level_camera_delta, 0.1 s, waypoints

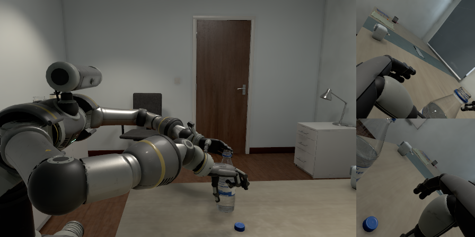R 151 332 651, 34 94 2, 91 -33 25, 76, tips 13 -5 104, 20 84 105, 5 83 105, -8 35 54, -18 33 49. L 154 289 894, 11 18 -98, -99 0 -11, 81, tips 12 11 103, 18 -88 105, 3 -89 105, -10 -90 102, -24 -88 86. Camera 466, 0 17 98, 100 0 0

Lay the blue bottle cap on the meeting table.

R500499498500500499499t500500500i500500500m500500500r500500501l500500500 L501500499500500500500t500500500i500499499m500500500r500500500l500500500
